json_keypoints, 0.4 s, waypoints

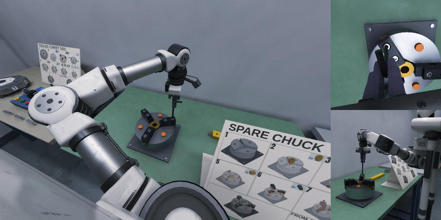R 643 131 260, 0 0 -100, -98 -18 0, 8. Base. Camera 246 29 614, 67 25 -70, 35 -94 0
{"arm": {"points": [643.0, 130.8, 380.0, 657.1, 133.8, 260.1, 629.9, 128.8, 259.9]}, "base": [0.0, 0.0, 0.000]}

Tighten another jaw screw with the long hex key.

{"arm": {"points": [642.9, 131.1, 382.1, 652.6, 132.9, 262.1, 632.9, 129.4, 262.1]}}
